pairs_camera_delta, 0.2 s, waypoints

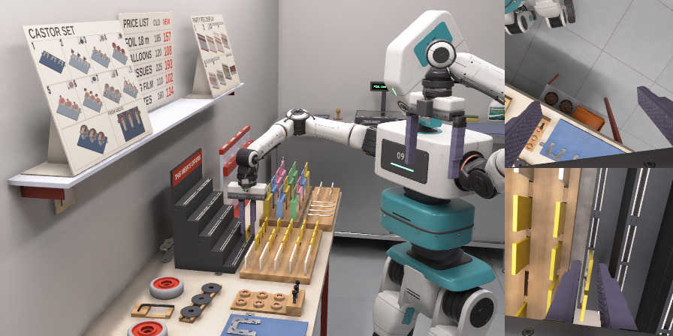R -16 215 1971, 1 96 28, -98 -5 20, 22. L 418 -5 1331, 1 96 27, 45 24 -86, 128. Base. Camera 807, -1 -96 -27

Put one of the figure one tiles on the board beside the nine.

R: position x=+0 y=-4 z=-1 rotation rx=+0.1 ry=+0.0 rz=+0.0 | base forward=+0 left=+0 turn_left=+0.0
